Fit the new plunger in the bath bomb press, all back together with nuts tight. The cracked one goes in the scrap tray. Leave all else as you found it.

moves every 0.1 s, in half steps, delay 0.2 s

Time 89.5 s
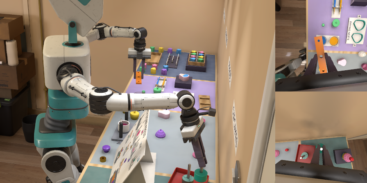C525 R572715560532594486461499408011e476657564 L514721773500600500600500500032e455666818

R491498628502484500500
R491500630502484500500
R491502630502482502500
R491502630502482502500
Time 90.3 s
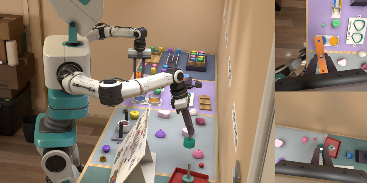C525 R568714616535594494485499401011e486651573 L514721773500600500600500500032e455666818

R478502624500486500500
R468502620500490500500
R459504617502492500500
R449504613502492500500e533482556
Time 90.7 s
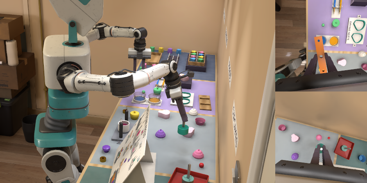C525 R563715644535594497495499400011e496647584 L514721773500600500600500500032e455666818

R442506608500494500500e532480562
R434508605e532482566
R429508602e529484570
R432508594e525484573
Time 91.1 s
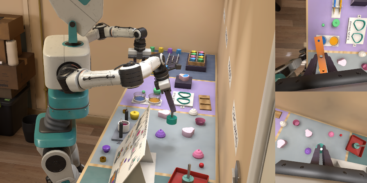C525 R551716668535594499499499400011e504643598 L514721773500600500600500500032e455666818

R438506585
R453504563
R472504538
R487502516
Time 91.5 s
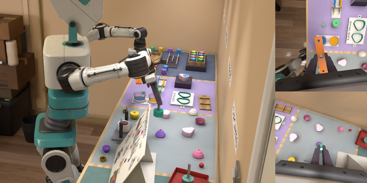C525 R537718686535594499499499400011e508640613 L514721773500600500600500500032e455666818

hold
hold
hold
B495500495
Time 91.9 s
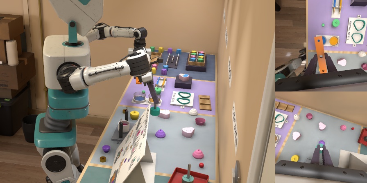C525 R536718688535594499499500400011e509640615 L514721773500600500600500500032e455666818

B484500480
L498498498 B470501463
B460502451
B459502450
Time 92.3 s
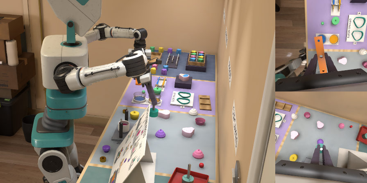C525 R529718681534594497493499400011e498640609 L513721766500600500600500494032e456666815

R498498500 L500498500 B467501460
B482500478
L504502502
R506502504 L502502504
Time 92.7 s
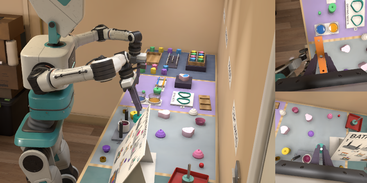C525 R512718665535594493481500402011e473640598 L506721752501600500598499482032e457666807

hold
L498498500
hold
hold
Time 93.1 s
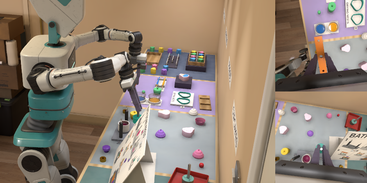C525 R513718666534594493481500402011e474640598 L507721753500600500599500483032e457666808

R500500502 L500502500
R492502510 L500518500500502500500
R482504524 L500536500500504500500
R467508546 L500544500
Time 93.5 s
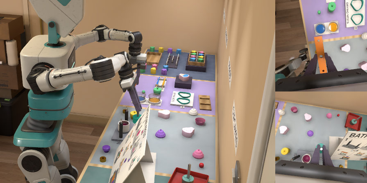C525 R513718667534594493481500402011e474640599 L507723753500600500598500482032e457667808

R455512565 L498542502500502500500
R443514581500502498500 L498526502
R439518585 L500508500
R453534565
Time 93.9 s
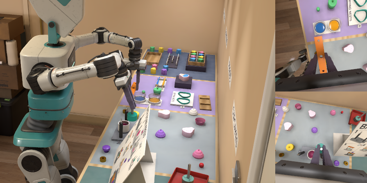C525 R503721680535593493480500402011e478640612 L507731753500600500598500480032e456670808

R473546540
R488544518
R496534504
R498518500
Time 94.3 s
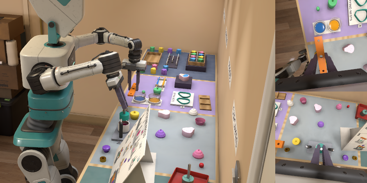C525 R496729690535593493480500402011e481644624 L507731753500600500598500480032e456670808

R500504500
hold
hold
hold
R500500498
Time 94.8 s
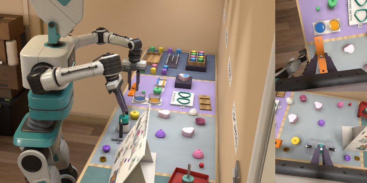C525 R496732690535593493480500402011e481645624 L507731753500600500598500480032e456670808

R502502498
R502506500
R500508500e500498504
R498508500
R500508500
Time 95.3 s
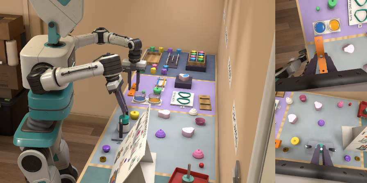C525 R496733690535593493480500402011e481645624 L507731753500600500598500480032e456670808

R500510500
R500510500
R498510500
R500508500
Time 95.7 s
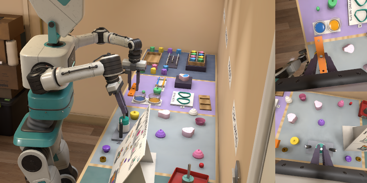C525 R496735690535593493480500402011e482646625 L507731753500600500598500480032e456670808

R500508500
R500510500
R500508500
hold
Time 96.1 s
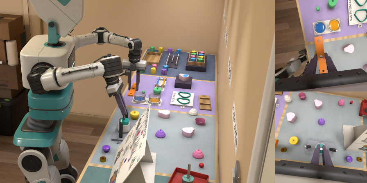C525 R496737690535593493480500402011e482648625 L507731753500600500598500480032e456670808

hold
R498500500500500500525
hold
hold
hold
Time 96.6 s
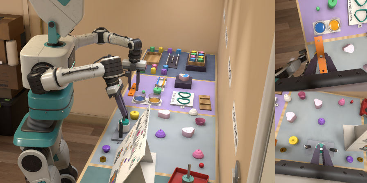C525 R496738690535593493480500402014e482648625 L507731753500600500598500480032e456670808

hold
hold
R500496500
R500482500
R500464500 L498498498
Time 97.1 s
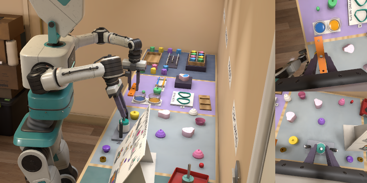C525 R496737690535593493480500402036e482648625 L507731753500600500598500480032e456670808

R502442500 L494494484
R500426496500498500510 L489490464
R492430478496486504500 L481484436
R483452454490470510500 L473478408
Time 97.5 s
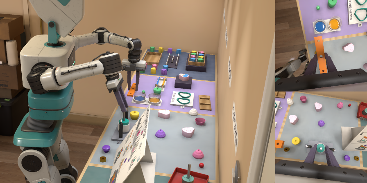C525 R496726690535593493481500402036e480642623 L505730749500600500598500480032e458670807

R473492422486450516500 L466474390e557488443
R462526397482430520500 L464470383e561482433
R456542385482422522500 L462470379e561484423
R456542385484420522500 L462470379
